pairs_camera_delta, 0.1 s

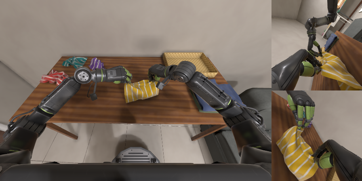R 97 -64 579, -6 39 92, -62 -73 27, 0, tips 15 43 122, 21 55 126, 4 55 124, -12 50 122, -27 52 109. L -43 -51 545, 45 17 88, -87 30 39, 0, tips 14 -42 124, 23 -53 126, 4 -52 124, -12 -47 121, -28 -49 109. Base. Head 0 52. Camera 1352, 0 -62 -79

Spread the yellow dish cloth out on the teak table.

R: position x=+4 y=-29 z=-8 rotation rx=+3.5 ry=+2.2 rz=+4.2 thumb thumb_x=+2 thumb_y=+12 thumb_z=-5 index index_x=+0 index_y=-10 index_z=-3 middle middle_x=+0 middle_y=-3 middle_z=-1 ring ring_x=+0 ring_y=+0 ring_z=+0 little little_x=+0 little_y=+0 little_z=+0 | L: position x=-2 y=-36 z=+3 rotation rx=+2.5 ry=+0.2 rz=-0.2 thumb thumb_x=+3 thumb_y=-18 thumb_z=-7 index index_x=-2 index_y=+12 index_z=-5 middle middle_x=+0 middle_y=+2 middle_z=-1 ring ring_x=+0 ring_y=+0 ring_z=+0 little little_x=+0 little_y=+0 little_z=+0 | base forward=+0 left=+0 turn_left=+0.0 | head pan=+0.1 tilt=-0.1
